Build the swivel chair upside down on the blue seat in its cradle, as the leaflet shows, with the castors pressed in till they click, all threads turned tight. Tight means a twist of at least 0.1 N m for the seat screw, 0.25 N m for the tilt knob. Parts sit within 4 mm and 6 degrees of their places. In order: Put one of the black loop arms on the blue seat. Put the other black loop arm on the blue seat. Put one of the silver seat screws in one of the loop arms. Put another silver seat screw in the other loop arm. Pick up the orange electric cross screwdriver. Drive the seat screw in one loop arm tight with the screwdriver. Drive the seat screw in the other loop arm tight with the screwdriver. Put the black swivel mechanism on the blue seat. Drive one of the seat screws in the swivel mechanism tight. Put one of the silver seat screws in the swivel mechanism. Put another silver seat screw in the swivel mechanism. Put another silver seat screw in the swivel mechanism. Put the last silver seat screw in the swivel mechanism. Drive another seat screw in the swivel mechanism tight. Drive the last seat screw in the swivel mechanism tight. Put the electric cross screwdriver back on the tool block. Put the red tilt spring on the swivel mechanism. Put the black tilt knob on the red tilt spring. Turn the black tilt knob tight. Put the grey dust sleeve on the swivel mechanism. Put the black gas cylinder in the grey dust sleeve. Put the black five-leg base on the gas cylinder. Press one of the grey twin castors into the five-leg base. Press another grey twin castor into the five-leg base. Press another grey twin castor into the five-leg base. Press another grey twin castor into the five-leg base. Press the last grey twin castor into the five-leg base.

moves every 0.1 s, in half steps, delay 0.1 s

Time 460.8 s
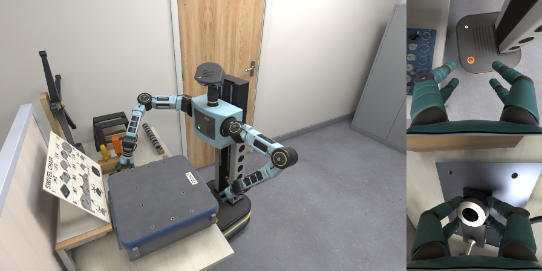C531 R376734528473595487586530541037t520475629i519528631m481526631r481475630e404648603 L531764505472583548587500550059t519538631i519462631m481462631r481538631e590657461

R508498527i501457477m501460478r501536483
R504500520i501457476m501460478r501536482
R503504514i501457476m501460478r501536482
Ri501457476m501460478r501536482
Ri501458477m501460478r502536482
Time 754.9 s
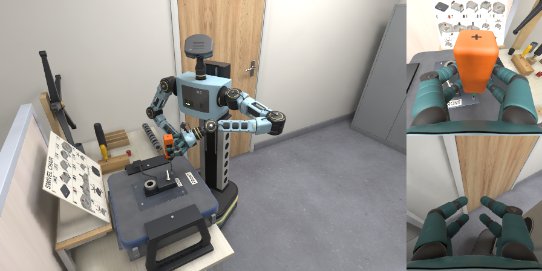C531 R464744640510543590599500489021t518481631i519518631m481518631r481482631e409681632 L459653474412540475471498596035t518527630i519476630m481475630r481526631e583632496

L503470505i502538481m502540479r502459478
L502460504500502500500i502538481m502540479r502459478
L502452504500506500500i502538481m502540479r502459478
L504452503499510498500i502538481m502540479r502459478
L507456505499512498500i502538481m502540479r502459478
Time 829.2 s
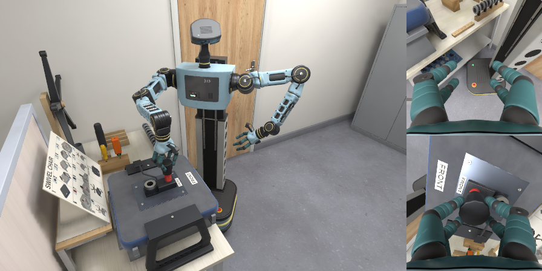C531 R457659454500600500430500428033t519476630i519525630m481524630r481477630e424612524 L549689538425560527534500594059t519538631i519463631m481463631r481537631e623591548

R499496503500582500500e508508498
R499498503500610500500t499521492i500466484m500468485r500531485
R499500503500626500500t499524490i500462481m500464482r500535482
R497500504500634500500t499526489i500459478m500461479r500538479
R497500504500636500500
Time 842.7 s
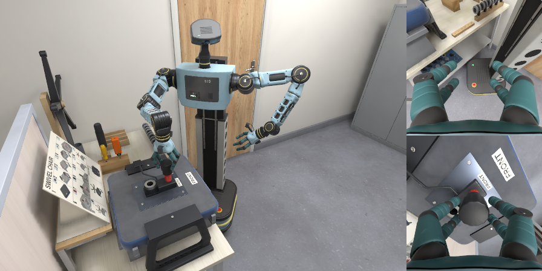C531 R457660454500600500600500499047t518468631i519532631m481532631r481468630e428620524 L549689538425560527534500594059t519538631i519463631m481463631r481537631e623591548

R497498504500358500500
R500498504500358500500
R499498503499358498500
R499500503499360498500e497492499
R497500504497360499500
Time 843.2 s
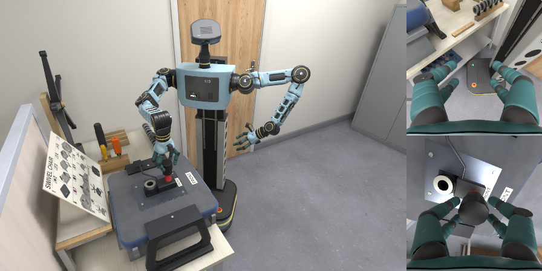C531 R457660454500600500554499584047t518468631i519532631m481532631r481468630e427617524 L549689538425560527534500594059t519538631i519463631m481463631r481537631e623591548

R497498504498358501500
R497498504498358501500
R499498503500358500500
R499498503500360500500
R499498503500358500500
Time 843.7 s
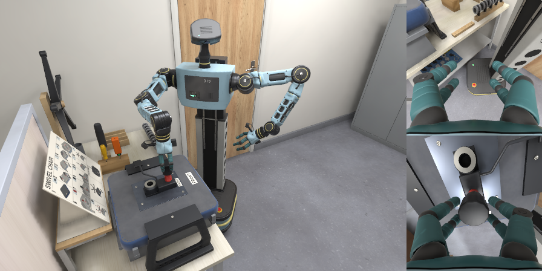C531 R457660454500600500458500591047t518468631i519532631m481532631r481468630e425615524 L549689538425560527534500594059t519538631i519463631m481463631r481537631e623591548

R499498503499358498500
R499498503499358498500e500498500
R497498504499360498500
R497498504498360501500
R497500504498360501500
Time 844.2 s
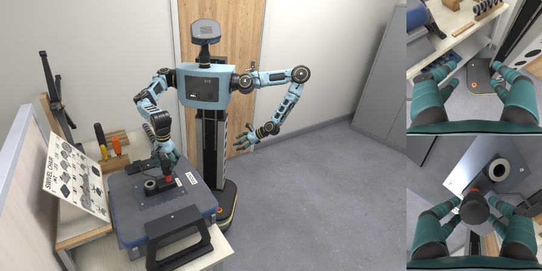C531 R457660454500600500401500513047t518468631i519532631m481532631r481468630e425614524 L549689538425560527534500594059t519538631i519463631m481463631r481537631e623591548

R499500503500358500500
R499498503500358500500
R499498503500358500500
R498498501499358498500
R499498503499358498500
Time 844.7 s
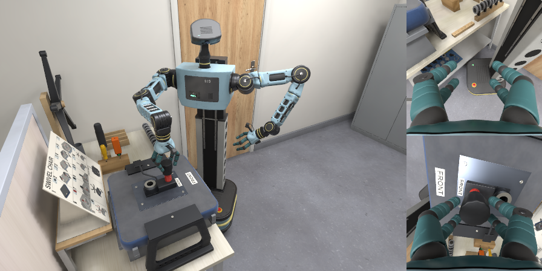C531 R457660454500600500436500423047t518468631i519532631m481532631r481468630e424612524 L549689538425560527534500594059t519538631i519463631m481463631r481537631e623591548

R497498504500358500500
R497498504500360500500
R499500503500384500500
R499500503500426500500
hold
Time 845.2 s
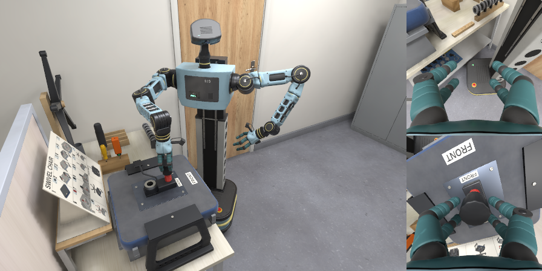C531 R457660454500600500521500402047t518468631i519532631m481532631r481468630e424611523 L549689538425560527534500594059t519538631i519463631m481463631r481537631e623591548

hold
hold
hold
Rt500506500i500494501m500494501r500505501
Rt500503500i500496500m500496500r500504500
Rt500512497i500482496m500482496r500518496
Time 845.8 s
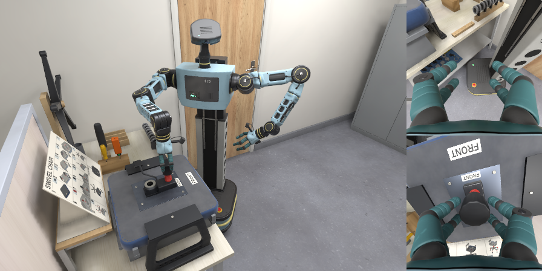C531 R457660454500600500524500403040t518472631i519528631m481528631r481472631e424611523 L549689538425560527534500594059t519538631i519463631m481463631r481537631e623591548

Rt500505500i500495500m500495500r500505500
Rt500501500i500501500m500501500r500499500
Rt500510498i500484496m500483496r500516496
Rt500521492i500467486m500466486r500533486
Rt500528488i500457477m500456477r500542478
Rm500458477
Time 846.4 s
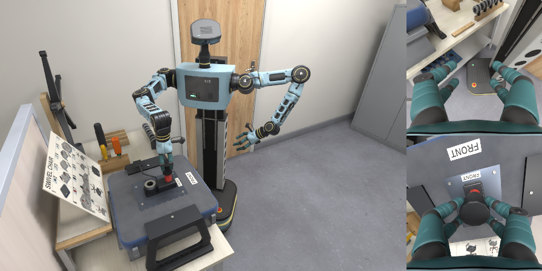C531 R457660454500600500524500403031t519477630i519524631m481525631r481476630e424611523 L549689538425560527534500594059t519538631i519463631m481463631r481537631e623591548

Ri500460478
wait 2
R499498503500504500500
R499498503500522500500
R499498503500548500500
R497498504499582498500e504510498
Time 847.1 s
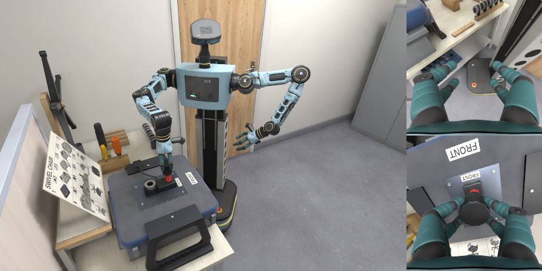C531 R457660454500600500508500400030t519477630i519523631m481524631r481476630e424611523 L549689538425560527534500594059t519538631i519463631m481463631r481537631e623591548

R497498504499612498500
R497498504499630498500
R497498504502638499500
R497498504502640499500
R497498504500642500500
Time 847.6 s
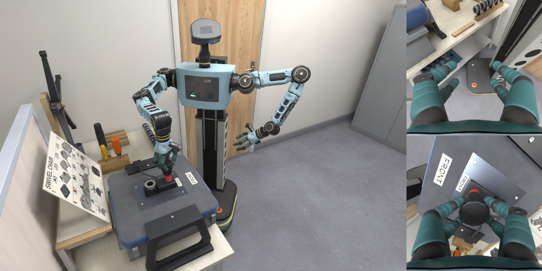C531 R457660454500600500433500426030t519477630i519523631m481524631r481476630e424612523 L549689538425560527534500594059t519538631i519463631m481463631r481537631e623591548

R498498505500642500500
R498498505500642500500
R498498505499642498500
R498498505500642500500e507514501
R498496505500642500500
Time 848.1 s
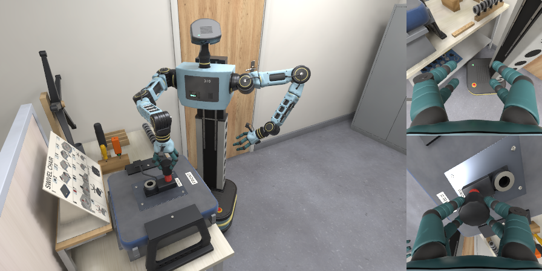C531 R457660454500600500402500518030t519477630i519523631m481524631r481476630e424614524 L549689538425560527534500594059t519538631i519463631m481463631r481537631e623591548

R498496505500642500500
R498496505500642500500
R498496505500642500500
R500496504500640500500
R500496504500640500500
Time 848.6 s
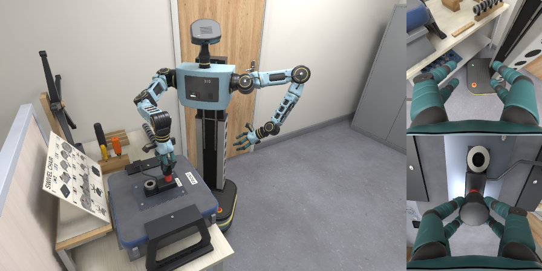C531 R457660454500600500463500593030t519477630i519523631m481524631r481476630e425616524 L549689538425560527534500594059t519538631i519463631m481463631r481537631e623591548

R500496504500642500500
R500496504500642500500
R500496504500642500500e512514500
R500496504500642500500
R500496504500642500500
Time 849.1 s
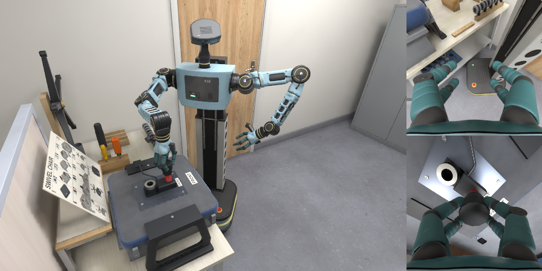C531 R457660454500600500559500581030t519477630i519523631m481524631r481476630e427618524 L549689538425560527534500594059t519538631i519463631m481463631r481537631e623591548

R500496504500642500500
R500496504500640500500
R500496504500640500500
R500496504500642500500
R499496503500642500500
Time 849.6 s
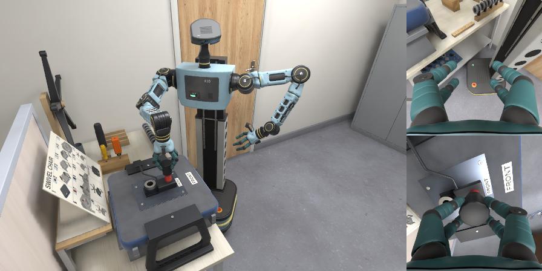C531 R457660454500600500600500494030t519477630i519523631m481524631r481476630e428621524 L549689538425560527534500594059t519538631i519463631m481463631r481537631e623591548

R499496503500642500500
R499496503500634500500
R499496503500596500500e513508499
R499496503500554500500
hold
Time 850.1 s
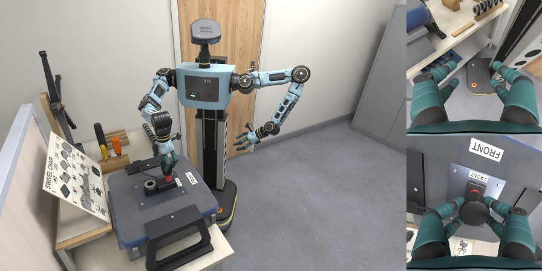C531 R457660454500600500565500424030t519477630i519523631m481524631r481476630e430623524 L549689538425560527534500594059t519538631i519463631m481463631r481537631e623591548

hold
Rt499525489i501460477m501459476r501540477
Ri501460477m501459476r501540477
Rt500513496i501478492m501477492r501522492
R499498503t500501500i500501500m500501500r500501500
Rt500498500i500502500m500502500r500498500
Rt500496500i500504500m500504500r500496500
Rt500494500i500506500m500506500r500494500
Rt499493500i500507500m500506500r500494500
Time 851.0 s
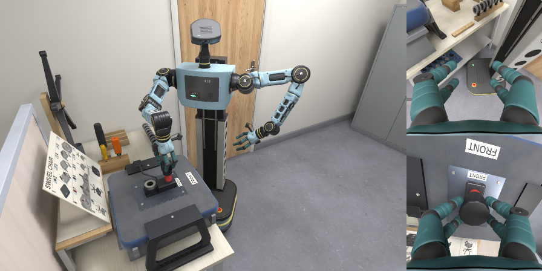C531 R457660454500600500563500422038t519473630i519527631m481528631r481472631e430623524 L549689539425560527534500594059t519538631i519463631m481463631r481537631e623591548

R497500504500488500500i500505500m500504500r500495500
R497498504499466498500t500498500i500502500r500498500
R497498504499434498500t500500501
R497498504500402500500
R499498503500378500500
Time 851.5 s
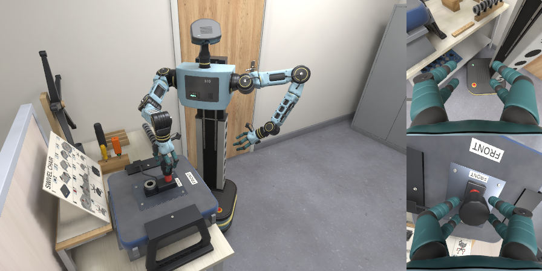C531 R457660454500600500579499438048t519468631i519532631m481532631r481468631e429622524 L549689538425560527534500594059t519538631i519463631m481463631r481537631e623591548

R499500503500366500500
R499500503500360500500
R497498504500360500500
R497498504500358500500
R497498504500358500500
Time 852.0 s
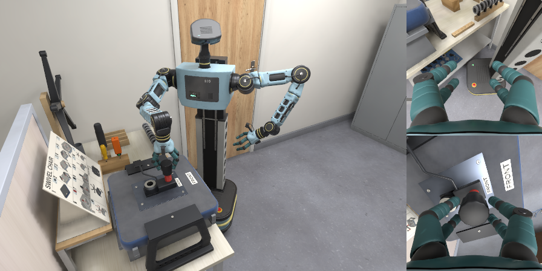C531 R457660454500600500592500538048t519468631i519532631m481532631r481468631e427619524 L549689538425560527534500594059t519538631i519463631m481463631r481537631e623591548

R499498503500358500500e498492501
R499498503499360498500
R499498503499360498500
R497498504497360499500
R497498504498358501500
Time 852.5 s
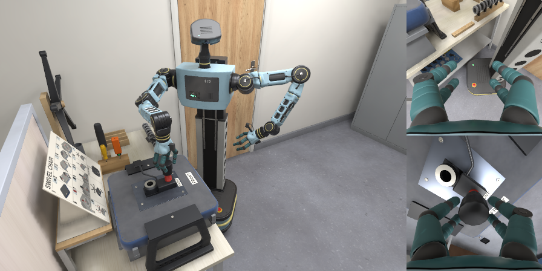C531 R457660454501600500527499596048t519468631i519532631m481532631r481468631e426617524 L549689538425560527534500594059t519538631i519463631m481463631r481537631e623591548

R499498503498358501500
R499500503500358500500
R499498503500358500500
R497498504499358498500
R497498504499360498500
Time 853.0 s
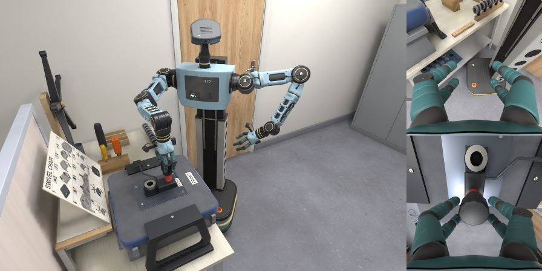C531 R457660454500600500433500574048t519468631i519532631m481532631r481468631e425614524 L549689538425560527534500594059t519538631i519463631m481463631r481537631e623591548

R497500504499360498500
R499498503498358501500e502496499
R499498503498358501500
R499498503500358500500
R499500503500360500500
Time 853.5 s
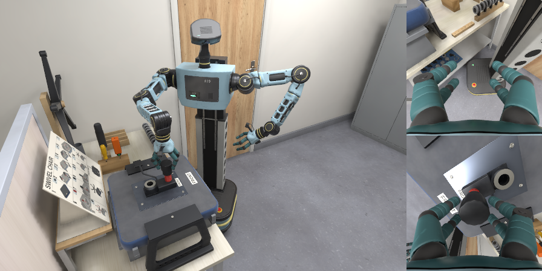C531 R457660454500600500402500483048t519468631i519532631m481532631r481468631e424613524 L549689538425560527534500594059t519538631i519463631m481463631r481537631e623591548

R499500503499360498500
R499498503499358498500
R497498504500358500500
R497498504500358500500
R499498503500358500500
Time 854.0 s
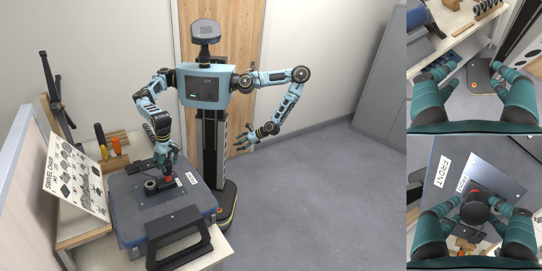C531 R457660454500600500462500407048t519468631i519532631m481532631r481468631e424611524 L549689538425560527534500594059t519538631i519463631m481463631r481537631e623591548

R499498503500382500500
R499498503500426500500
hold
hold
hold
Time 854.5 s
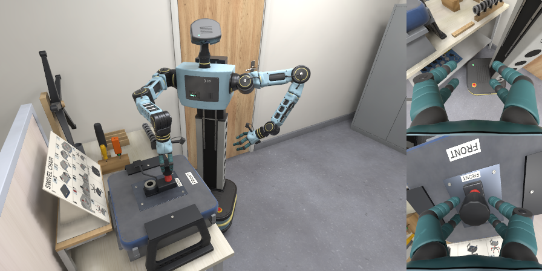C531 R457660454500600500524500403048t519468631i519532631m481532631r481468631e424611523 L549689538425560527534500594059t519538631i519463631m481463631r481537631e623591548

hold
Rt500506500i500494500m500494500r500506500
Rt500503500i500496500m500496500r500504500
Rt500513497i500482496m500481496r500519496
Rt500506500i500495500m500495500r500504500
Ri500501500m500501500r500499500
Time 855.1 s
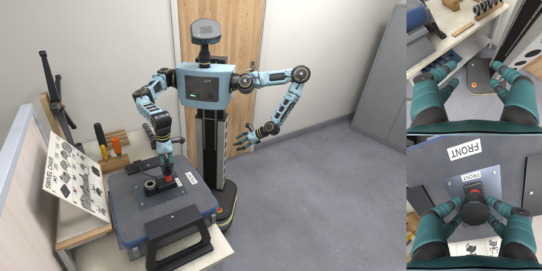C531 R457660454500600500524500403035t519475631i519526631m481527631r481474631e424611523 L549689538425560527534500594059t519538631i519463631m481463631r481537631e623591548

Rt500509498i500486497m500485496r500515497
Rt500519492i500469488m500468487r500531488
Rt500519492i500468486m500466486r500531487
Ri500469487
Rr500530487
Rm500469487
hold
R497500504499504498500
R497500504499522498500
